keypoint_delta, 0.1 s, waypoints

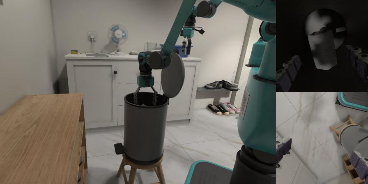R 316 65 1071, 0 100 0, -50 0 -87, 116. L 56 331 839, 5 100 1, -96 5 -27, 93. Camera 941, 1 30 95, 100 -4 0

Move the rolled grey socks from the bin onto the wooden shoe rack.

R500500500500500500500500500 L502536501500501500500501499
